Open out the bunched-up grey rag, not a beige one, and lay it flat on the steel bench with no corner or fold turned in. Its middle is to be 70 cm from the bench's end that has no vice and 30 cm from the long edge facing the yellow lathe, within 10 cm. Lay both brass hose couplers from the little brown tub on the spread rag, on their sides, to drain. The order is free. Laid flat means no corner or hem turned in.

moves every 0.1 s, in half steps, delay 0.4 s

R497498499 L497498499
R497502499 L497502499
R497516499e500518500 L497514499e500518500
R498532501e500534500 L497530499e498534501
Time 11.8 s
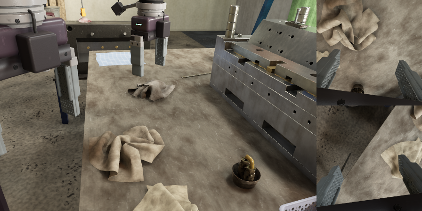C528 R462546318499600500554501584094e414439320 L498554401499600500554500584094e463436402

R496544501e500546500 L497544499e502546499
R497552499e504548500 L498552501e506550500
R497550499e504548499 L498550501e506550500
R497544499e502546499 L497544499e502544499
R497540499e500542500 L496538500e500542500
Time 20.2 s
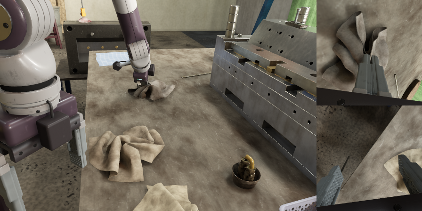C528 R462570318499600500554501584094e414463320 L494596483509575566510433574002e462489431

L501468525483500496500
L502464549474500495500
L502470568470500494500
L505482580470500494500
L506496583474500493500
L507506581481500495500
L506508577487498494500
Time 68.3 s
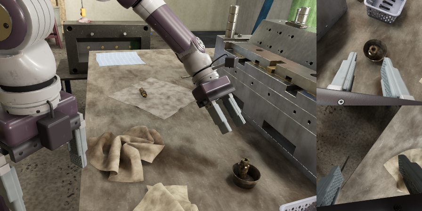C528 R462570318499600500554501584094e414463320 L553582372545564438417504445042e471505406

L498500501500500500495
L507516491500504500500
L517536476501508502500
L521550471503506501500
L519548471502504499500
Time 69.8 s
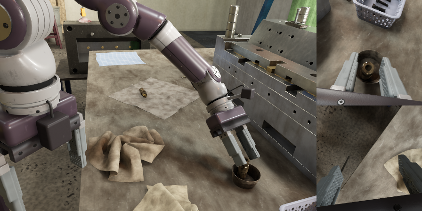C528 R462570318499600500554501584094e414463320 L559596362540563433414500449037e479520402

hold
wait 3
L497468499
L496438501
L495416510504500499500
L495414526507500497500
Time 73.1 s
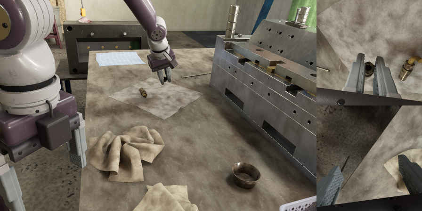C528 R462570318499600500554501584094e414463320 L513594477515592537405524478018e460493430

L498528501512516521500
L498514501507508512500
hold
L497498497
hold
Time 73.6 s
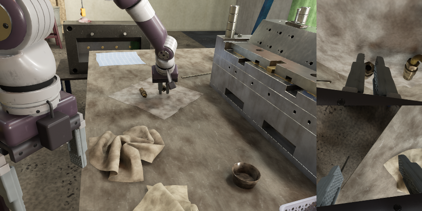C528 R462570318499600500554501584094e414463320 L513605477501587549400502498018e467505428

hold
L498502501
L498506501
L497506499
L497506499
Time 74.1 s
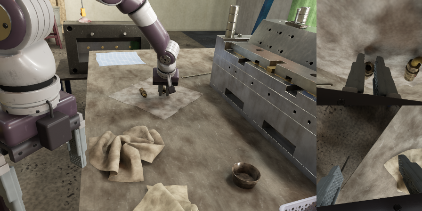C528 R462570318499600500554501584094e414463320 L513606477500587550400500499018e468506428

L497506499
L498506501
L497496499
hold
hold
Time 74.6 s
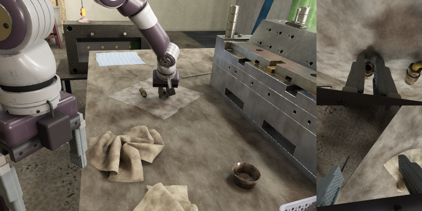C528 R462570318499600500554501584094e414463320 L513608477499587550400500499018e468508428

hold
hold
hold
L498496501500502500518
hold
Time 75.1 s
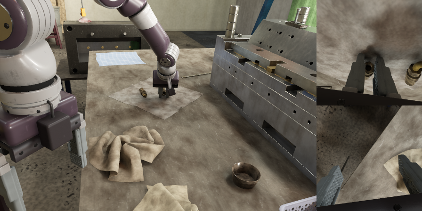C528 R462570318499600500554501584094e414463320 L513608477499587550400500499018e468508428

hold
L497490499
L497462499
L495428498
L492402497
L490392495
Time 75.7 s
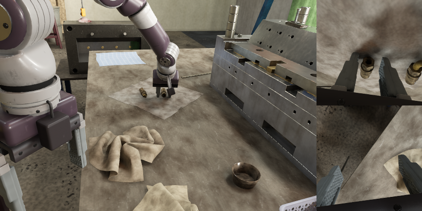C528 R462570318499600500554501584094e414463320 L513606477500587550400500500036e468507428

L489400494
L489418494501498502500
L492452497
L495482498
hold
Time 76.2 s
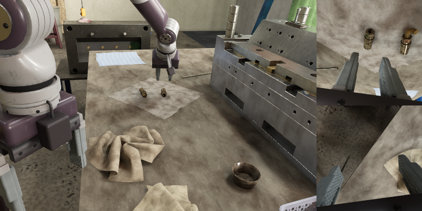C528 R462570317499600500554501584094e414463320 L511582476501587550400501500036e462489425

hold
hold
hold
hold
hold
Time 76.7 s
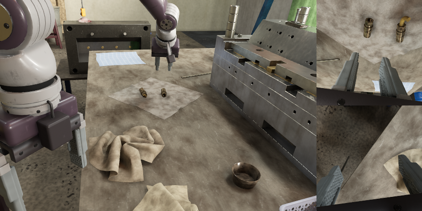C528 R462570318499600500554501584094e414463320 L511578475499587550400500499036e460485424

hold
hold
hold
hold
hold
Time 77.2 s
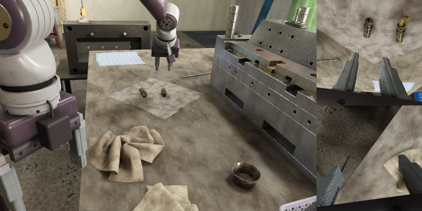C528 R462570318499600500554501584094e414463320 L511578475499587550400500499036e460485424

hold
hold
hold
hold
hold
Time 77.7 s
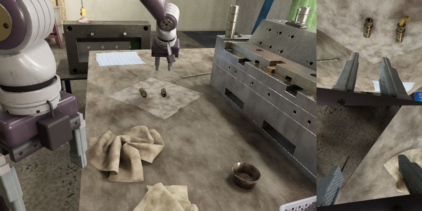C528 R462570318499600500554501584094e414463320 L511578475499587550400500499036e460485424

done
